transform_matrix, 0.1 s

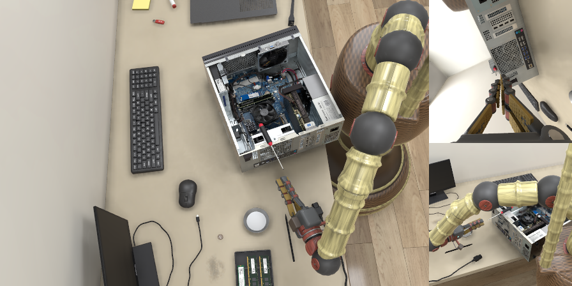R 311 466 172, 56 -82 -11, 25 29 -92, 0. Camera 274 943 1541, 19 -38 -90, -97 -21 -12
matrix: -0.792 0.250 0.556 0.311 -0.486 0.292 -0.824 0.466 -0.369 -0.923 -0.110 0.172; gripper: 0.000

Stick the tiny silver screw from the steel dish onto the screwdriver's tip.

matrix: -0.770 0.304 0.561 0.309 -0.493 0.275 -0.825 0.463 -0.405 -0.912 -0.062 0.175
